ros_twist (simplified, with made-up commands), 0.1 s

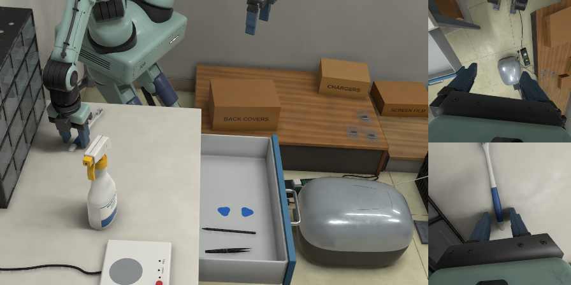R 111 -566 817, -3 18 -98, 98 17 0, 42. L 363 -4 981, 0 0 -100, 0 100 0, 94. Camera 869 -1446 1763, -30 71 -64, 89 44 8

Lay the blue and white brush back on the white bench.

right_twist: {linear: {x: -0.001, y: 0.037, z: 0.167}, angular: {x: 0.00, y: 0.00, z: 0.00}}
right_gripper: {position: 0.042}
left_twist: {linear: {x: 0.000, y: 0.000, z: 0.000}, angular: {x: 0.00, y: 0.00, z: 0.00}}
left_gripper: {position: 0.094}
